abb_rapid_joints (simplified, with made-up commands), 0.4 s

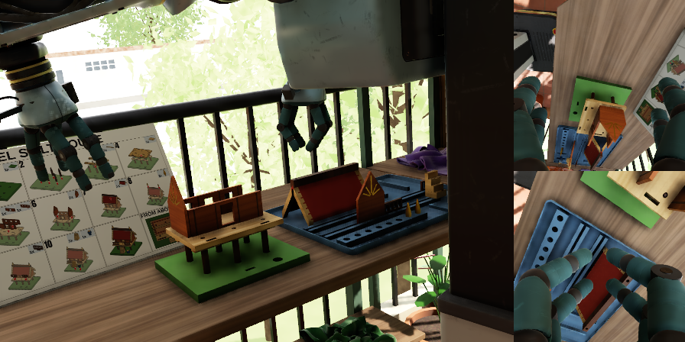R joints 72 60 -86 127 74 -84 45, 381 -188 212, 5 2 -100, 93 37 5, 13, tips 18 -15 131, 19 15 131, -19 15 131, -19 -15 131. L joints 47 71 -47 115 88 -88 -137, 423 277 258, 2 -21 -98, 100 7 0, 112, tips 19 66 131, 19 -66 131, -19 -66 131, -19 66 131. Torso joints 799. Base. Camera -298 556 398, 73 -65 -23, -68 -73 -11
T_ROB_R: MoveAbsJ [72.3,60.3,-86.1,126.9,74.0,-83.9,45.4], v10, fine, tool0;
T_ROB_R: g_MoveTo 13.1;
T_ROB_R: Set_thumb [18.2,-14.7,130.7];
T_ROB_R: Set_index [18.6,14.6,130.5];
T_ROB_R: Set_middle [-18.6,14.8,130.8];
T_ROB_R: Set_ring [-18.6,-14.9,131.0];
T_ROB_L: MoveAbsJ [46.5,71.3,-47.2,115.1,87.8,-87.6,-137.3], v10, fine, tool0;
T_ROB_L: g_MoveTo 111.7;
T_ROB_L: Set_thumb [18.6,65.9,130.8];
T_ROB_L: Set_index [18.6,-65.9,131.0];
T_ROB_L: Set_middle [-18.6,-65.9,131.0];
T_ROB_L: Set_ring [-18.6,65.8,131.0];
Set_torso [799.0];
Set_base [0.0,0.0,0.0];

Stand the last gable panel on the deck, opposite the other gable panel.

T_ROB_R: MoveAbsJ [63.9,85.8,-90.0,131.6,68.5,-70.7,54.7], v300, fine, tool0;
T_ROB_R: g_MoveTo 13.2;
T_ROB_R: Set_index [18.6,14.2,130.4];
T_ROB_R: Set_middle [-18.6,14.9,130.7];
T_ROB_R: Set_ring [-18.6,-14.2,131.0];
T_ROB_L: MoveAbsJ [46.6,71.1,-47.3,114.9,87.6,-87.7,-137.3], v10, fine, tool0;
T_ROB_L: g_MoveTo 111.1;
T_ROB_L: Set_index [18.6,-66.2,131.1];
T_ROB_L: Set_middle [-18.6,-66.2,131.1];
T_ROB_L: Set_ring [-18.6,66.4,130.9];
Set_base [-0.1,0.1,0.0];
